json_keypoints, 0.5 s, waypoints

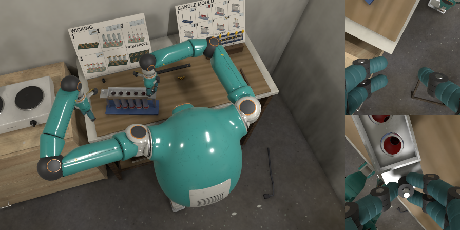R 336 112 1050, 4 -1 -100, 85 -53 4, 6, tips 0 -11 145, 12 12 147, -12 12 146. L 245 418 1124, 0 0 -100, -91 -42 0, 35, tips 0 27 146, 12 -25 147, -12 -25 146. Base. Camera -417 200 2193, 46 -11 -88, -27 -96 -2
{"right": {"points": [331.9, 113.4, 1170.4, 325.4, 119.3, 1050.0, 347.5, 105.5, 1050.9], "thumb": [0.0, -11.1, 145.2], "index": [11.5, 12.4, 146.6], "middle": [-11.5, 11.8, 146.3]}, "left": {"points": [244.3, 418.2, 1244.3, 219.9, 406.8, 1124.2, 269.6, 430.1, 1124.5], "thumb": [0.0, 26.7, 145.7], "index": [11.5, -25.4, 146.8], "middle": [-11.5, -25.1, 146.1]}, "base": [0.0, 0.0, 0.000]}

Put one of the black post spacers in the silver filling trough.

{"right": {"points": [332.0, 113.3, 1158.9, 328.2, 117.6, 1038.6, 345.1, 107.0, 1039.4], "thumb": [0.0, -1.5, 141.5], "index": [11.5, 2.8, 142.8], "middle": [-11.5, 4.0, 143.2]}, "left": {"points": [244.3, 418.2, 1244.4, 219.9, 406.8, 1124.3, 269.7, 430.1, 1124.5], "thumb": [0.0, 26.7, 145.8], "index": [11.5, -24.8, 146.9], "middle": [-11.5, -24.6, 146.1]}, "base": [-0.2, -0.2, 0.000]}
